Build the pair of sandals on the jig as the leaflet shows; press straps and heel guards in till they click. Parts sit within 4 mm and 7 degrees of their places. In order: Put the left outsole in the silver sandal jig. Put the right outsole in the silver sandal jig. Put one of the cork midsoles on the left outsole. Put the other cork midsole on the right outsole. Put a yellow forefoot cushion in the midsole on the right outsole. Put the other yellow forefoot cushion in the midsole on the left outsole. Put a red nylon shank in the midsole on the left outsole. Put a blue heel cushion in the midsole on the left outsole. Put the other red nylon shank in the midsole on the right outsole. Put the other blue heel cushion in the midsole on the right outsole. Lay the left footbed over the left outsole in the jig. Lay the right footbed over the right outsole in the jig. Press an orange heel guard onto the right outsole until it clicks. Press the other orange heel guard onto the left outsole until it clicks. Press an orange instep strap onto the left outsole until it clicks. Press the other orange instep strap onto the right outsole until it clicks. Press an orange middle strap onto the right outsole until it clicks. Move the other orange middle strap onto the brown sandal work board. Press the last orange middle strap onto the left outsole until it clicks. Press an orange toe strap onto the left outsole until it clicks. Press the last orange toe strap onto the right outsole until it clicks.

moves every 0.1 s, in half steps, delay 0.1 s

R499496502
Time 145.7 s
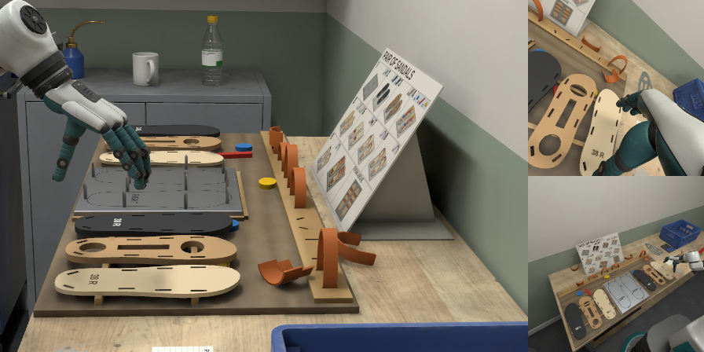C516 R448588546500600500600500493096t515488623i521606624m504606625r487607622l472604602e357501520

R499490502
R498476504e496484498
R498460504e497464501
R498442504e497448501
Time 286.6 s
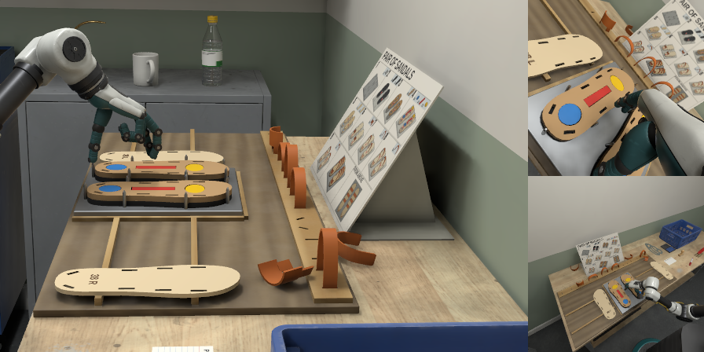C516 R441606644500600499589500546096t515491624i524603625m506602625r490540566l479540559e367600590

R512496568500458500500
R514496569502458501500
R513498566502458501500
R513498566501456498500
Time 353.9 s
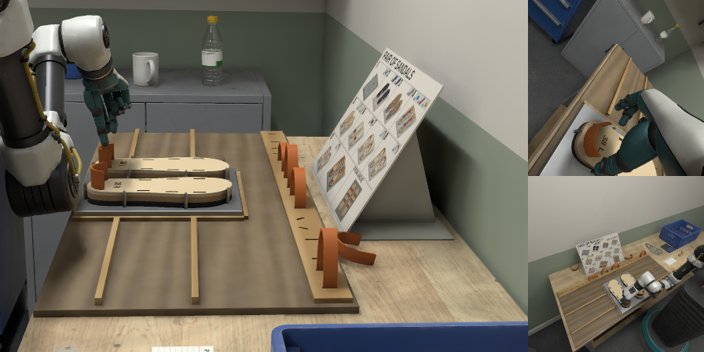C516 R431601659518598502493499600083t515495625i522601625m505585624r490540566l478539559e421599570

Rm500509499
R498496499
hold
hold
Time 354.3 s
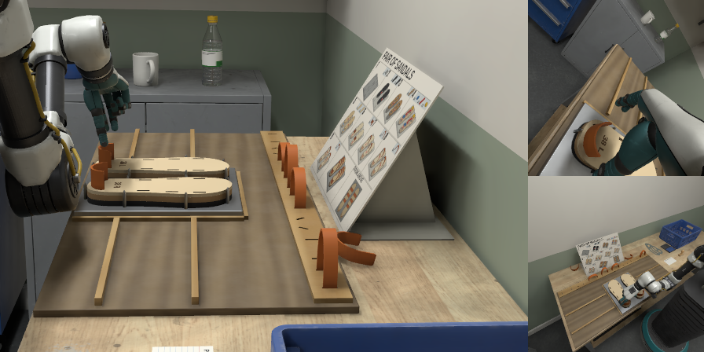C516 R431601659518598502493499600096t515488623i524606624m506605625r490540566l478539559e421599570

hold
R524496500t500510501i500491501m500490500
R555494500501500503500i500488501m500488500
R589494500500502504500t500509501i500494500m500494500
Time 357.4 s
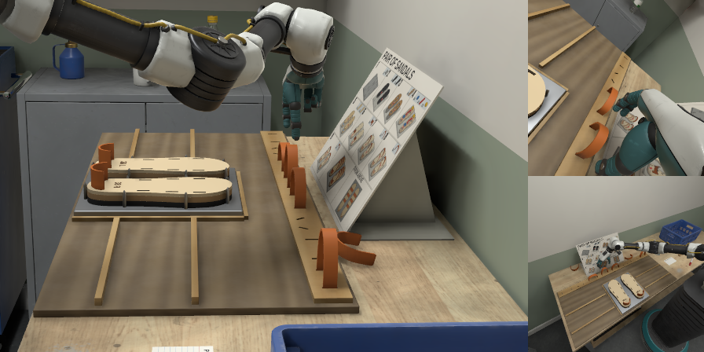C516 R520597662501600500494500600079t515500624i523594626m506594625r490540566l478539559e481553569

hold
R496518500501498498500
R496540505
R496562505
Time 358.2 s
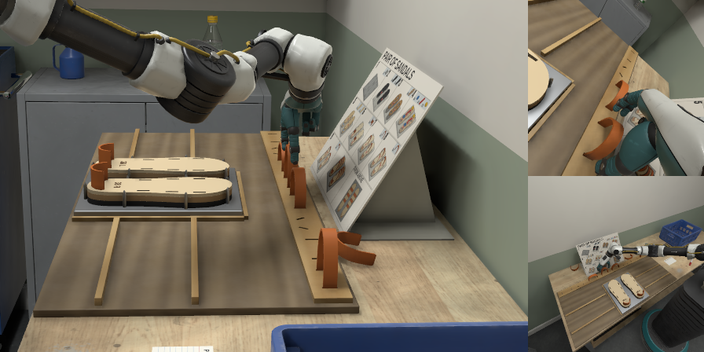C516 R519610663501600500493500600079t515500624i523594626m506594625r490540566l478539559e477559573

R497526496
R496512498
R496502498
hold
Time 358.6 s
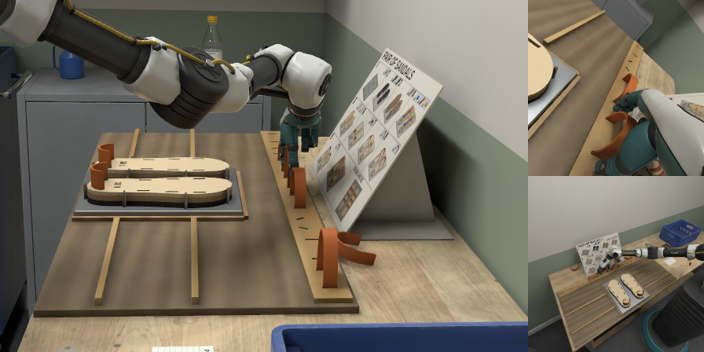C516 R519617663501600500493500600079t515500624i523594626m506594625r490540566l478539559e474561575

Rt500506500i500495500m500494500
Rt500512500i500489500m500488500
Ri500489500m500488500
Rt500511500i500490500m500494500
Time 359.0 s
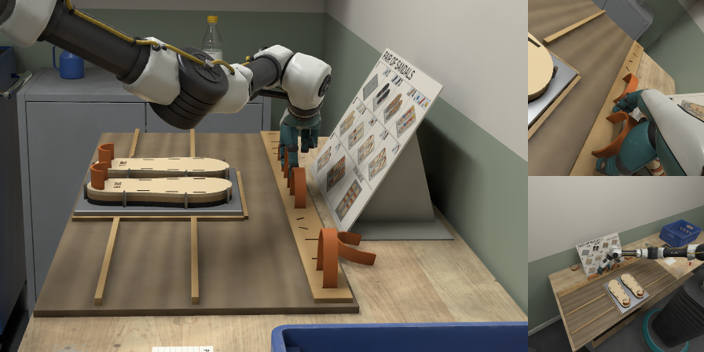C516 R519617663501600500493500600069t515505625i523589626m506588625r490540566l478539559e474561575

Rt500505500i500501500m500499500
Rt501514499i500497500m500495499r500500498l501500498
Rt502523498i499492500m500491498r500500497
Rt501522498i499490500m500489498l501500497
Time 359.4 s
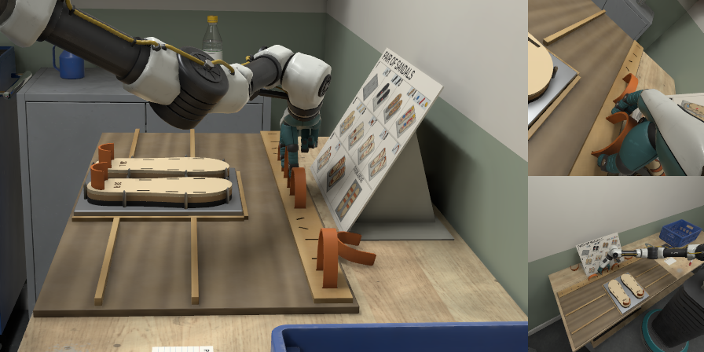C516 R519617663501600500493500600063t515508624i524586626m506586625r490540566l479539559e474561575

Rt501523497i499486499m500486498r500500497
Rr500500497l501500497
Rt501523497
Rt501524497i499488499r500500497l500500498
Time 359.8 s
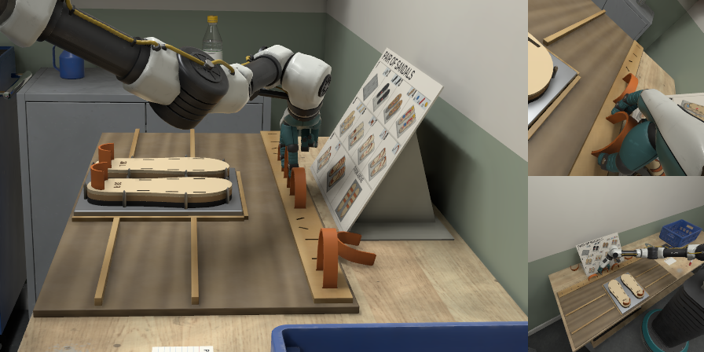C516 R519617663501600500493500600061t515509624i524585626m506584625r490540561l479539555e474561575

Rl500500498
hold
R496484498r500501498l500501498
R495462497
R478442496
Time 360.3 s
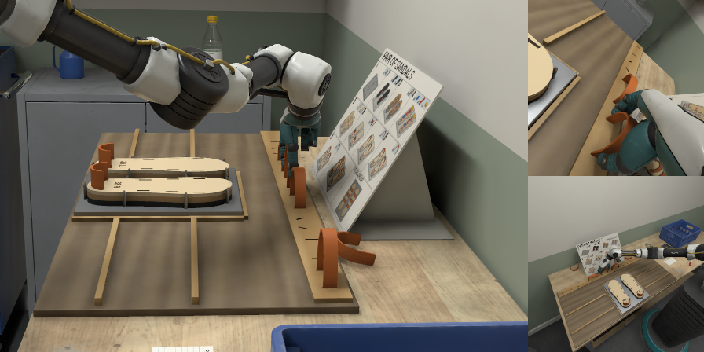C516 R519616663501600500493500600061t515509624i523584626m506584625r490540558l479540552e474561575

R447432495r500501499l500501499
R412438493
R388448493499500502500
R376462494r499501499l500501499
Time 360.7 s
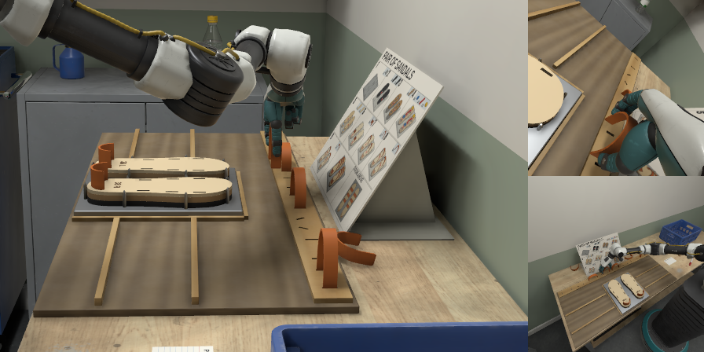C516 R508605662502600501493500600061t515509624i523584626m506584625r490541557l478541551e480558565

R374472495
R373480497
R373486497r500502499
R373490497
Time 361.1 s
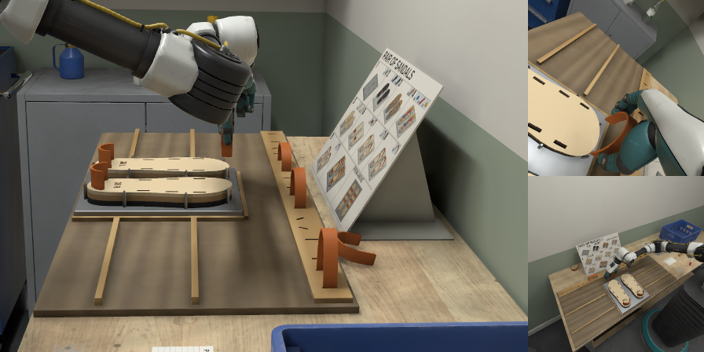C516 R485600661502600500493500600061t515509624i523584626m506584625r490542556l478542551e483556557

R374494495499498502500
R377500497
R382508497499500502500
R403516498499500502500
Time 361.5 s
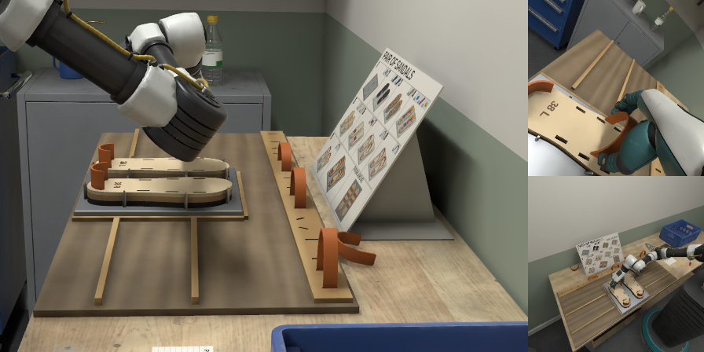C516 R461600660501600500493500600061t515509624i523584626m506584625r490543556l478542550e475569558

R435524498
R465522499
hold
R496502498
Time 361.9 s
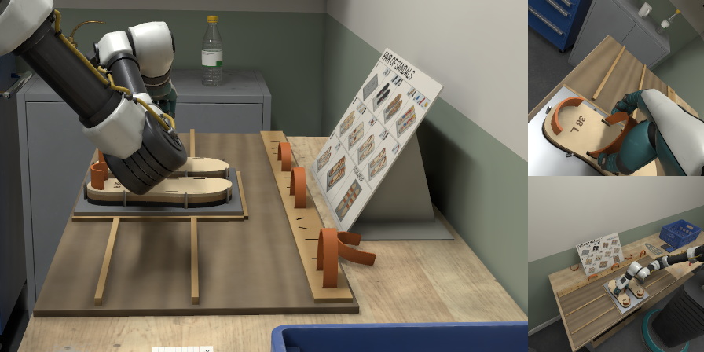C516 R450604660500600500493500600061t515509624i523584626m506584625r490543556l478542550e460583561

hold
hold
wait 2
R497498501
hold
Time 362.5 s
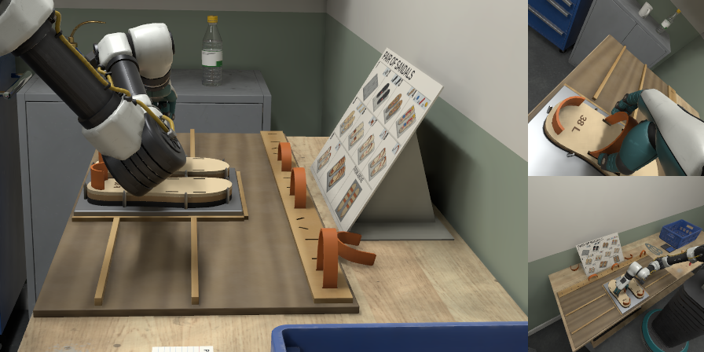C516 R450604660500600500493500600061t515509624i523584626m506584625r490543556l478542550e460584561

hold
R497496501
hold
hold
hold
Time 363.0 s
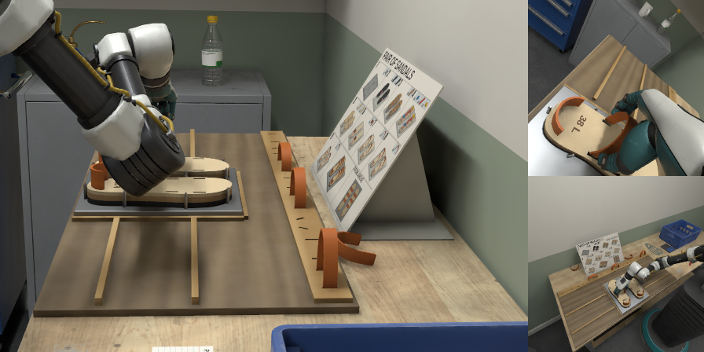C516 R450604660500600500493500600061t515509624i523584626m506584625r490543555l478542550e459584562

R497500501501500498500
R497502501502500496500t500524497i500488499
R497506501
R498506499
R498504499
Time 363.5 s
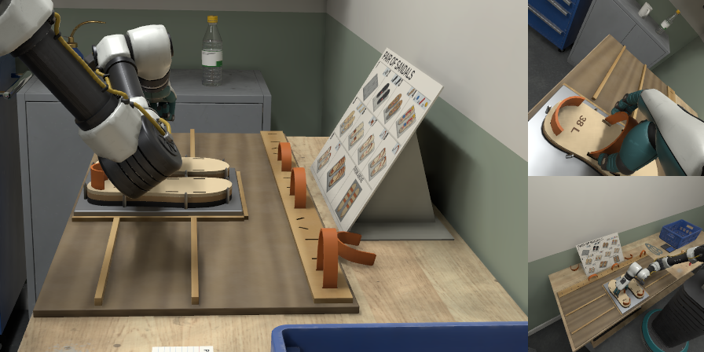C516 R450605660501600500493500600060t515509624i524584625m506584625r490543555l478542550e458585561

hold
hold
hold
R498498499500502500500
R496498498498504499500
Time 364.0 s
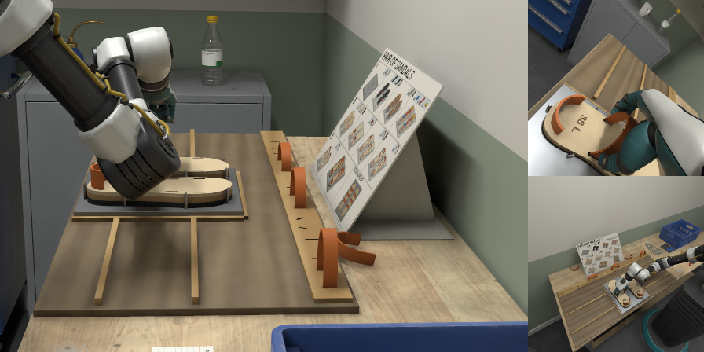C516 R450606660501600500493500600060t515509624i524584625m506584625r490543555l478542550e458585561

R496500498
R496502500
R498504499501502498500
R500504500t502525497i499489499
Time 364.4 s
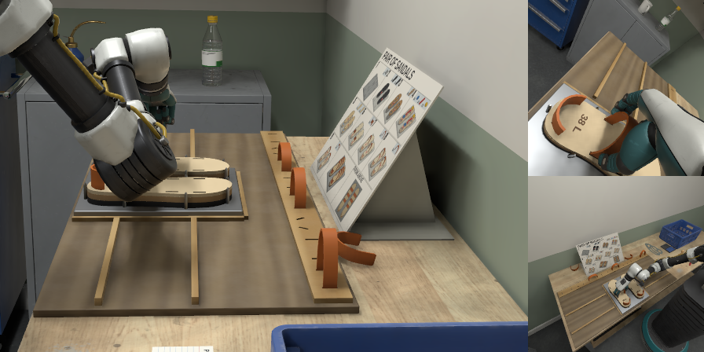C516 R450607660502600499494501600060t515509624i524584625m506584625r490543556l478542550e457586562

R499506497
R498508499
R498510499
R498510499
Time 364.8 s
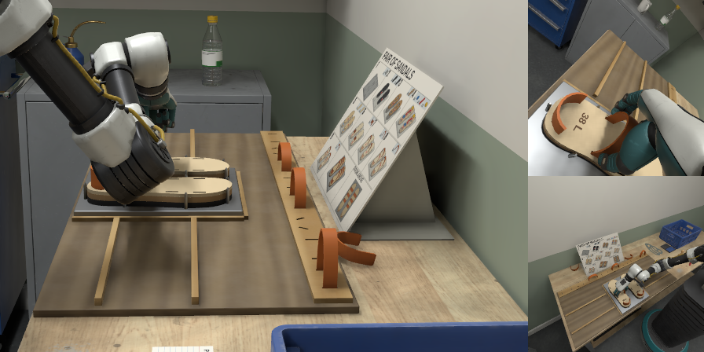C516 R450609660502600500495500600061t515509624i524584625m506584625r490543556l478542550e456587561

R496510498
R496510498
R498510499
R498508499
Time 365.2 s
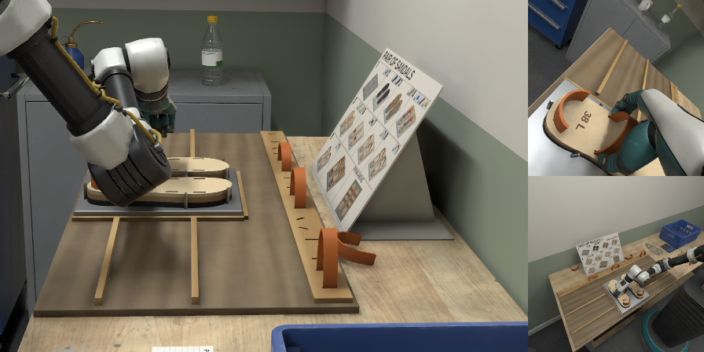C516 R450611660502600500495500600061t515509624i524584625m506584625r490543556l478542550e455588560

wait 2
Rt503528496i498487499m499486497
R498502499t504540491i498481498m499480495
R498508499t504541490i498480497m499479494
R498512499t504542489i499479497m500478494
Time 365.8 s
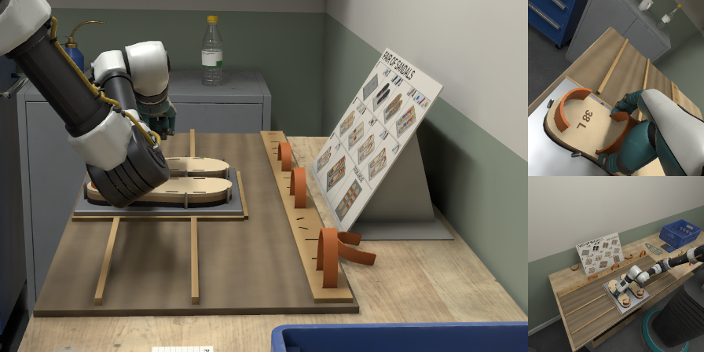C516 R450612660502600500495500600060t515509624i523584625m506584625r490543556l478542550e454588560

R498516499
R498520499
R498524499
R498530499
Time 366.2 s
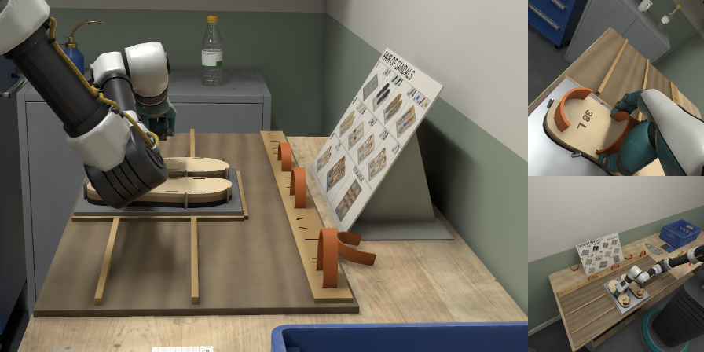C516 R450613660503600501495499600060t515509624i524583625m506583625r490543555l478542550e454589560

R498534499t503542490m499480495
R498536499
R498538499t503541491i498481498m500481496
R500500504500500500500
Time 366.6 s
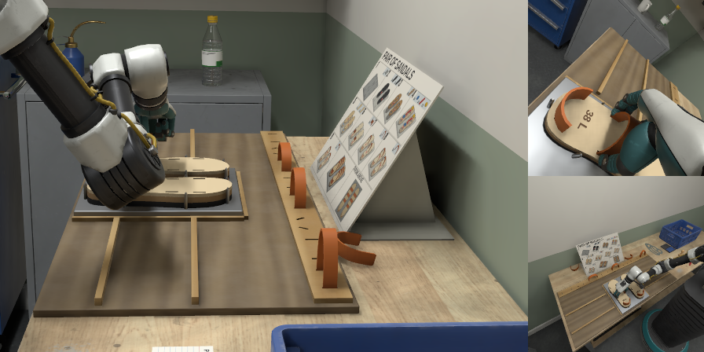C516 R450613660503600502495499600060t514508624i524583625m506583624r490543555l478542550e453589560

hold
Rt504540492
hold
Ri499483498m499483496
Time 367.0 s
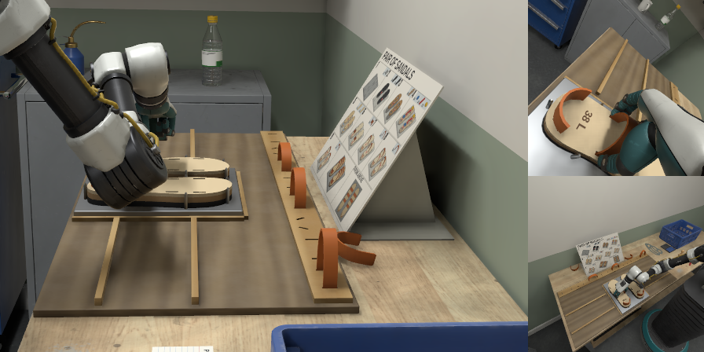C516 R450613661503600501495499600060t515507624i523582625m507582625r490543556l478542550e454589560

hold
Rt501530496i499488499m499488498
R497500501t500509500i499496500m500496500
R497496501t500499500i500501500m501501500
Rt500497500i500503500m501503500
Rt500495500i500505500m500505500
Rt500494500i500509500m500509500r500499502l500499501
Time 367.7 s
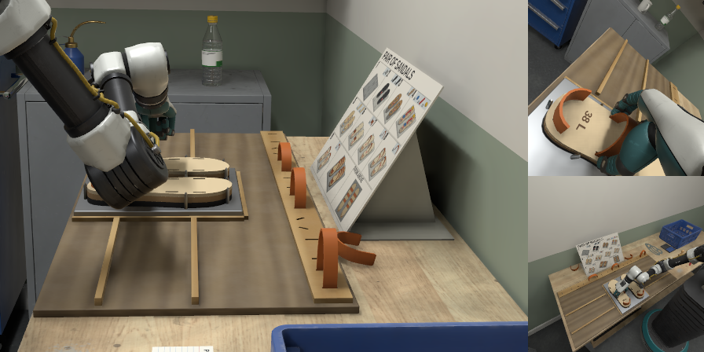C516 R450613661503600501495499600065t515504624i524584625m507584625r490543555l478542550e454589560

Rt500497500i500506500m500506500r500498506l501498505
Rt501500500i500503500m500503500r500498504l501497505
Rt500502500r500498507l501499506
Rt500502500
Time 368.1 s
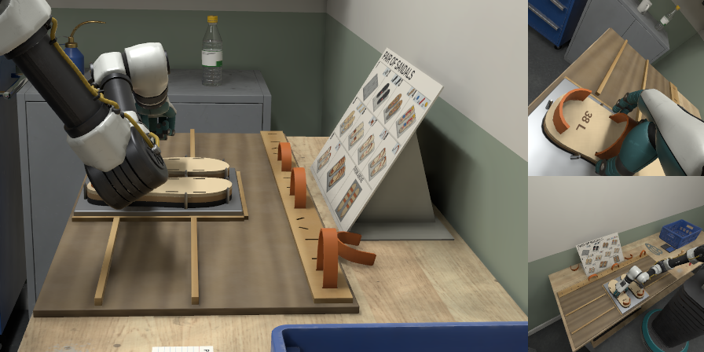C516 R450613661503600501495499600076t515500624i524591626m507591625r490541560l479540554e454589560

R498482499t500502500r500499505
R498458499r500500502l500500502
R507432495494496499500
R521416484486490502500
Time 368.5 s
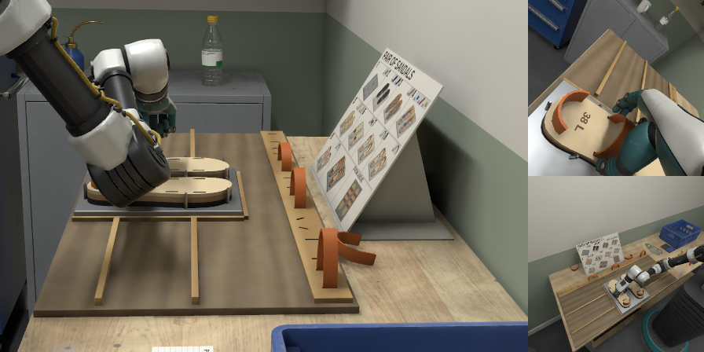C516 R450610661503600502495499600074t515502624i524591626m507591625r490540565l479540558e455588560

R537420473476486504500
R550438464471482504500
R548462465471482504500
R539478470476484504500
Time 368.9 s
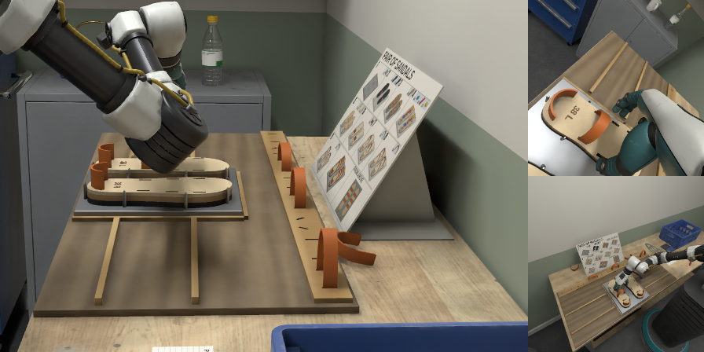C516 R456596656502599489487511599074t515502624i524591626m507591625r490540566l478539559e470573563

R520488481485490504500
R509494491
hold
hold
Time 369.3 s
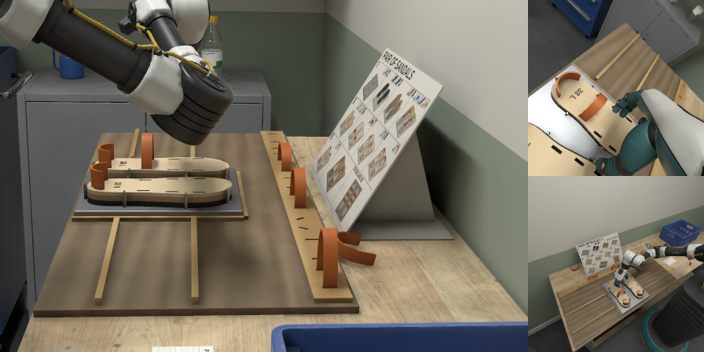C516 R462593651501597478479522595074t515502624i524591626m507591625r490540566l478539559e477564563

hold
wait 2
R497498501
hold
R498498499
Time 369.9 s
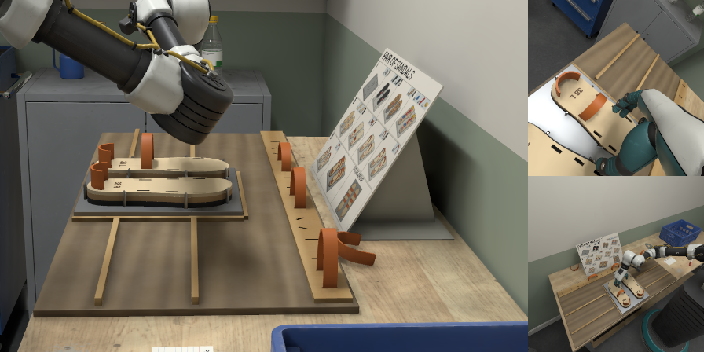C516 R462594652501597478479522595074t515502624i524591626m507591625r490540566l478539559e477564563

hold
hold
hold
Rt500498500i499502500m499493499
Rt500494501i496508500m498477490
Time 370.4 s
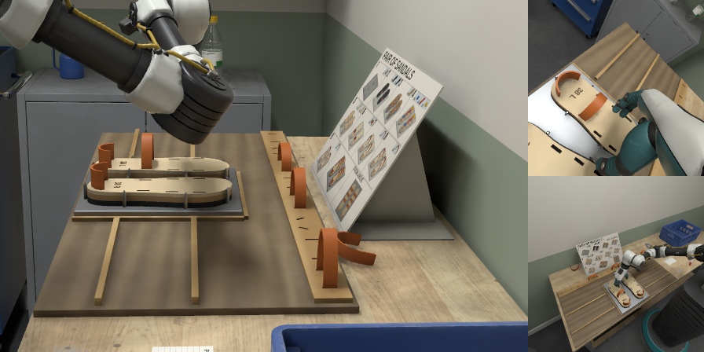C516 R462594651501597478479522595074t515502624i524591626m507591625r490540566l478539559e477564563

Rt500489500i494512499m499458469
Rt500488499i493511498m500461454
Rm502478462
Rt500496499
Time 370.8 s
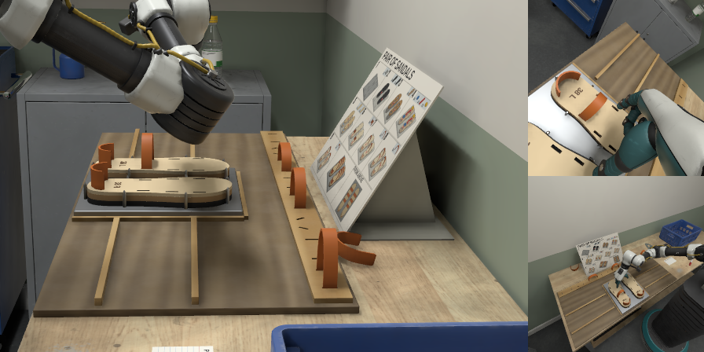C516 R462594651501597478479522595070t515490624i517604624m506546587r490540566l478539559e477564563

Rm500499493
hold
hold
hold
B500500497
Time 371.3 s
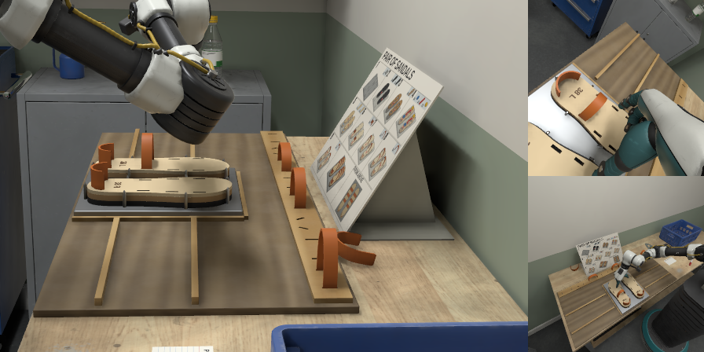C516 R462594651501597478479522595071t515488623i515605624m506543574r490540566l478539559e477564563

B500500488
B500500473
B499500458
R498496499 B499501446
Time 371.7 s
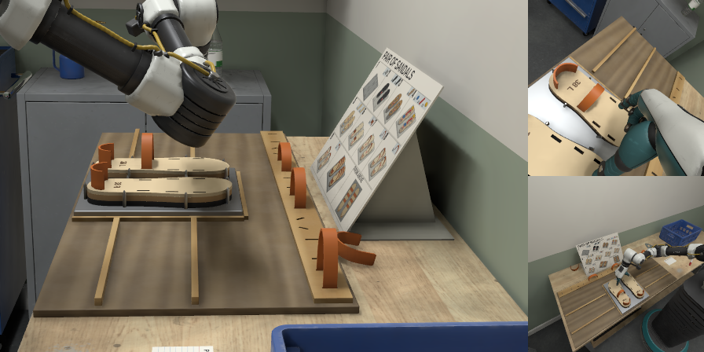C516 R468594646500597478484522596071t515488623i515605624m506543574r490540566l478539559e478564559

B499501436
B499501428
B498500423
B499501424
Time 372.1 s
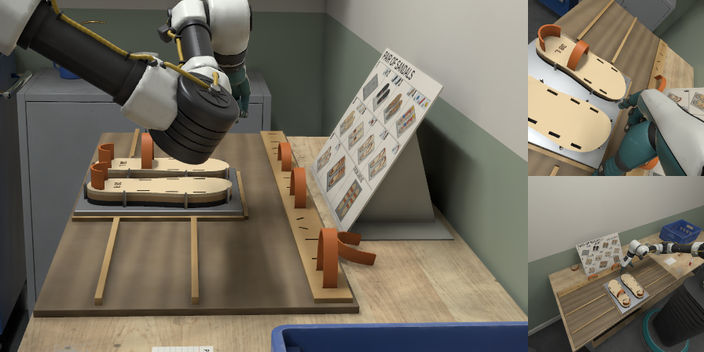C516 R486594624496597478503522598071t515488623i515605624m506543574r490540566l478539559e479565538

B499501427
B499501433
B499500444
B499500455
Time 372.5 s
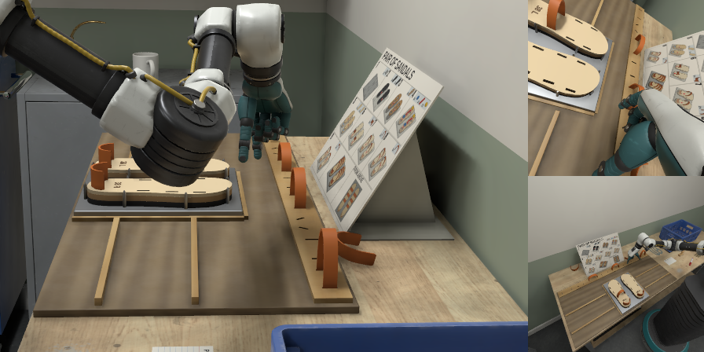C516 R501594597491598480523522595071t515488623i515605624m506543574r490540566l478539559e477564514

B499500469
B500500485
hold
hold
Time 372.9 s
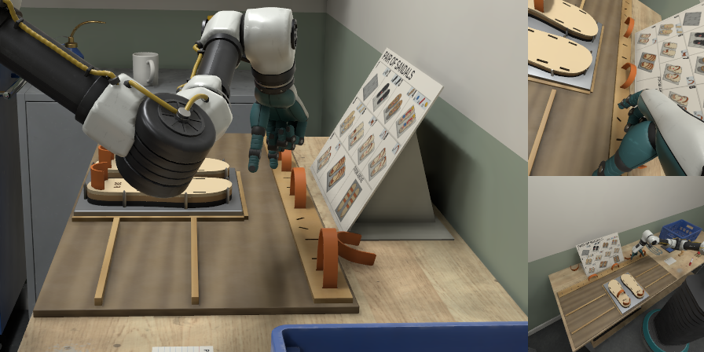C516 R505594586490598480530522593071t515488623i515605624m506543574r490540566l478539559e474564502

hold
hold
hold
hold
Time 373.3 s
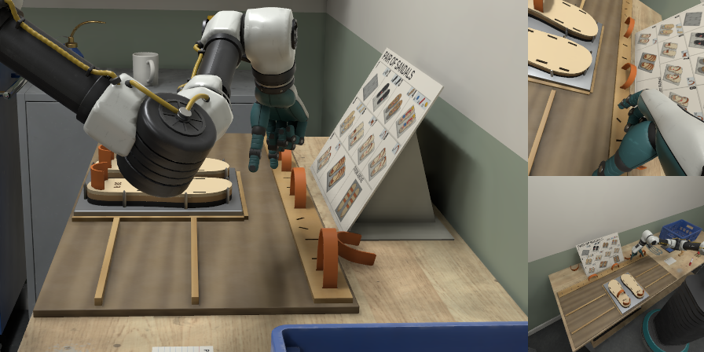C516 R505594586490597480530522593071t515488623i515605624m506543574r490540566l478539559e474564503

hold
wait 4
R499498497t500501500i500499500
R510498485495496506500t500511501i500489501
R523500467489490513500t500512501
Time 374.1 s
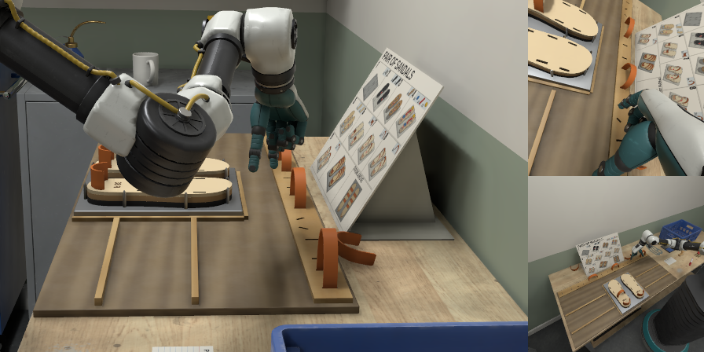C516 R505594586490597480530522593071t515488623i515605624m506543574r490540566l478539559e474564502

R537502447488484521500i500491501
R543506429487480527500t500506500i500494500
R546506418492480531500t500505501i500492501
R543504414500480533500t500514501i500484501m500500497r500501498l501500498
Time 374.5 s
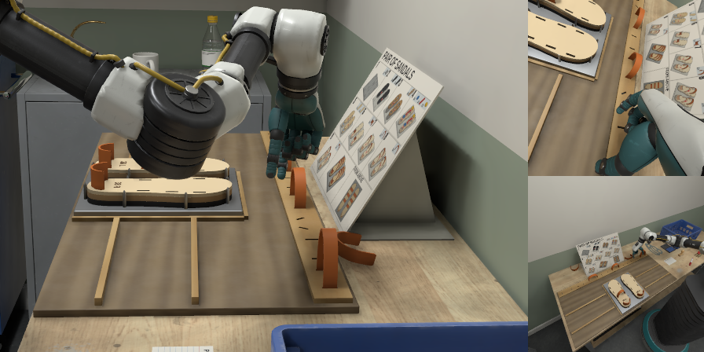C516 R511595577481594472518532593052t515501624i515593625m506543574r490540566l478539559e477557500

R541504413509482531500t500501500i499500500m501500500r500500501l501500500
R538504416517486530500m500500501r500500501l500500501
R535504422523490526500
R533502427529492523500i500503500
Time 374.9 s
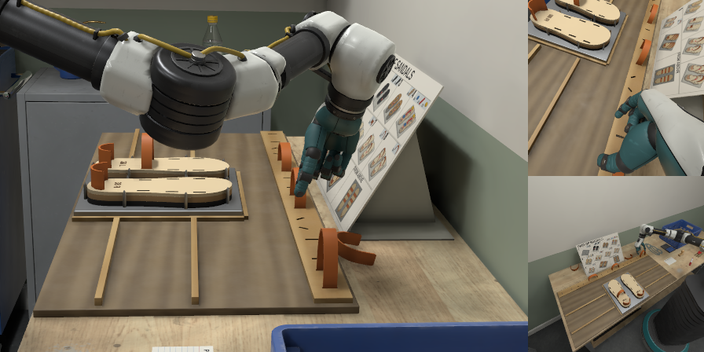C516 R520596561465589472500530595044t515506625i515587626m506543574r490540566l479539559e481547497

R531504435534494516500
R527502444535498510500
R521502457531500506500
R514500471521500503500
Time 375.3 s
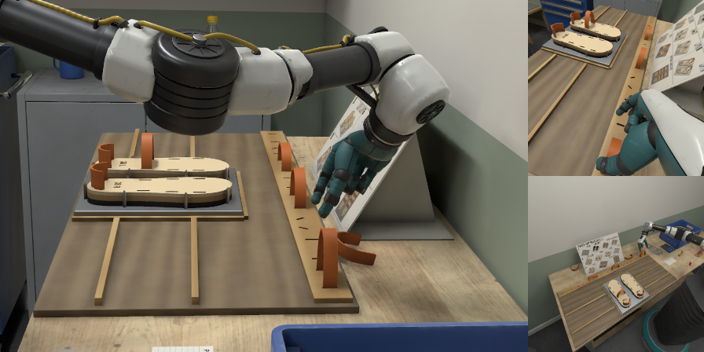C516 R526597549454588489493509599048t515504624i515590625m506543575r490540566l478539560e481543495

R504498487511500501500
hold
hold
hold
